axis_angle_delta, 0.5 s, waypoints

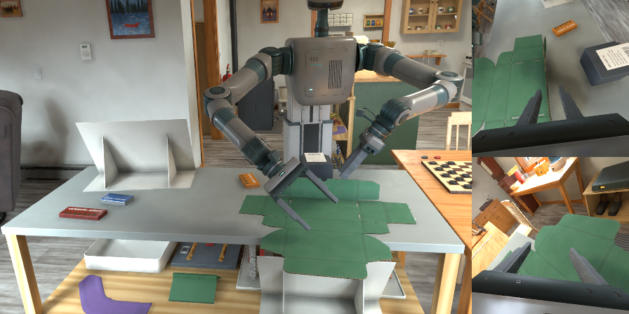R 854 -261 898, 57 59 -57, 23 -78 -58, 100. L 618 -99 918, -17 -54 -82, -95 30 0, 44. Base. Camera 1792 -594 1401, -94 10 -32, 12 99 -4

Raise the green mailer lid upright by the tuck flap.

right position: 0.0 0.1 0.0
left position: 1.0 1.0 -5.9; rotation: -0.95 0.31 -0.01 10.3; gripper: 2.7
base: 0.0 0.0 0.0
